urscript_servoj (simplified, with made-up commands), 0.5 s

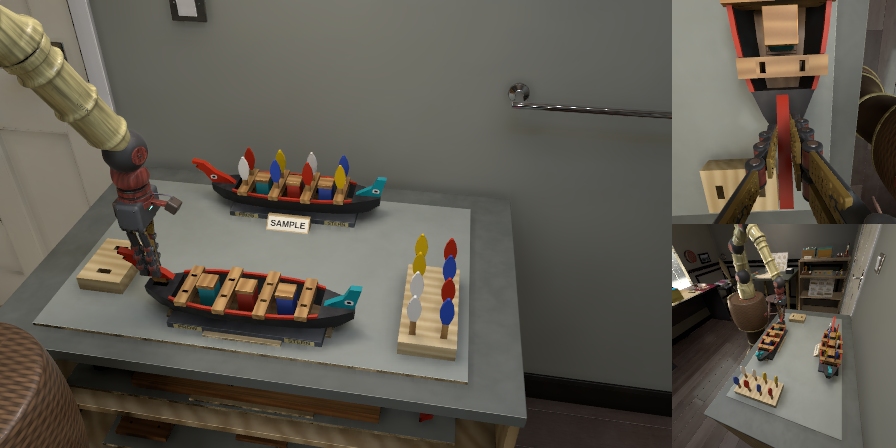R joints 22 6 40 104 0 30 -111, 451 -170 132, -1 0 -100, -100 2 1, 14. Torso joints 318. Base. Camera -464 -735 966, 79 14 -59, 17 -99 -1
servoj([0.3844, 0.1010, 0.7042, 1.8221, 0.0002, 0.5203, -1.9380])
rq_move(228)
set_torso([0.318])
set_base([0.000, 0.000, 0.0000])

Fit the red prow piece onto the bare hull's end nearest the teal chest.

servoj([0.3829, 0.1033, 0.7071, 1.8212, -0.0010, 0.5144, -1.9353])
rq_move(241)
set_base([0.000, 0.000, 0.0001])
